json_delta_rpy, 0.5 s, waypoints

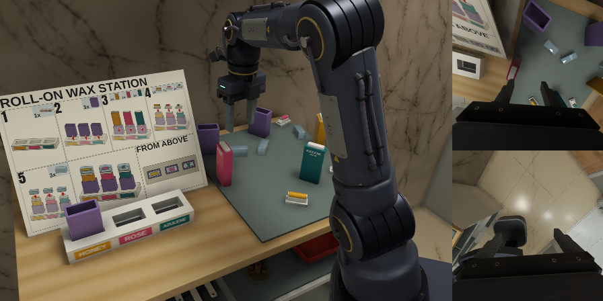R 434 -296 256, 0 0 -100, 0 -100 0, 110. L 297 502 170, 0 0 -100, 83 -55 0, 56. Base. Camera -472 318 595, 81 23 -54, 29 -96 3

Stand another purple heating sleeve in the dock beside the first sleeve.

{"right": {"position": {"x": 0.5, "y": 0.2, "z": -0.2}}, "left": {"position": {"x": 192.7, "y": -3.2, "z": -35.1}, "rotation": {"roll": 0.1, "pitch": -0.1, "yaw": 15.3}, "grip": 0.53}, "base": {"forward": 0.0, "left": 0.1, "turn_left": 0.0}}
